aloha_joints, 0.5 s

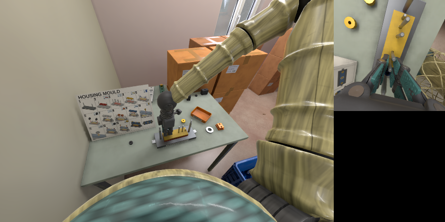R joints 135 30 40 138 103 48 -7, 478 -102 80, 0 0 -100, -100 -5 0, 14. Torso joints 574. Base. Head -13 46. Camera 129 -19 624, 68 -16 -72, -23 -97 0
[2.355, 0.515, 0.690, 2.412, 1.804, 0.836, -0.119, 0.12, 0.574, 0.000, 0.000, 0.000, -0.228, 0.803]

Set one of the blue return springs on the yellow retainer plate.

[2.351, 0.513, 0.688, 2.411, 1.797, 0.832, -0.116, 0.07, 0.574, 0.000, 0.000, 0.000, -0.228, 0.803]
